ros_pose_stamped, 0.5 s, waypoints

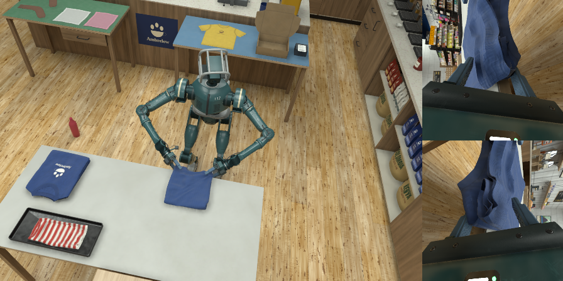R 575 -103 807, 54 76 -37, 21 31 93, 73. L 575 103 806, 54 -76 -37, -22 30 -93, 73. Base. Camera 1849 224 2618, -66 -7 -75, -18 98 7
right_pose: {position: {x: 0.5750, y: -0.1032, z: 0.8073}, orientation: {x: 0.251, y: 0.790, z: 0.533, w: 0.172}}
right_gripper: {position: 0.0727}
left_pose: {position: {x: 0.5754, y: 0.1030, z: 0.8062}, orientation: {x: -0.255, y: 0.787, z: -0.536, w: 0.169}}
left_gripper: {position: 0.0729}
base: {forward: 0.0000, left: 0.0000, turn_left: 0.000}

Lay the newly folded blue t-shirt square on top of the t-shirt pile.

right_pose: {position: {x: 0.5686, y: -0.1034, z: 0.8074}, orientation: {x: 0.250, y: 0.790, z: 0.532, w: 0.172}}
right_gripper: {position: 0.0630}
left_pose: {position: {x: 0.5690, y: 0.1033, z: 0.8061}, orientation: {x: -0.254, y: 0.787, z: -0.535, w: 0.169}}
left_gripper: {position: 0.0632}
base: {forward: 0.0002, left: 0.0000, turn_left: 0.000}
